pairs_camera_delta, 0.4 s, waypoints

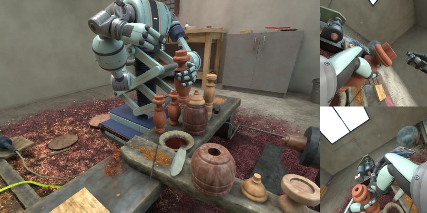R 14 -201 510, 85 28 45, 36 33 -87, 2, tips 18 34 106, 19 58 108, 7 45 63, -10 43 56. L 60 -116 590, -70 45 -55, -70 -28 66, 9, tips 17 -35 125, 21 -61 125, 5 -56 120, -15 -75 123. Camera 722, -3 -92 -38

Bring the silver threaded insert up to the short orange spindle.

R: position x=+45 y=-27 z=+36 rotation rx=+0.0 ry=+0.1 rz=-4.2 grip=-2 thumb thumb_x=+0 thumb_y=+3 thumb_z=-2 index index_x=+0 index_y=-3 index_z=-2 middle middle_x=+0 middle_y=-1 middle_z=+2 ring ring_x=+0 ring_y=-1 ring_z=+2 | L: position x=+0 y=-1 z=+0 rotation rx=+0.2 ry=+0.1 rz=-0.2 grip=-8 thumb thumb_x=-3 thumb_y=-23 thumb_z=-8 index index_x=+0 index_y=+5 index_z=-1 middle middle_x=+0 middle_y=+5 middle_z=-3 ring ring_x=+1 ring_y=+7 ring_z=-1
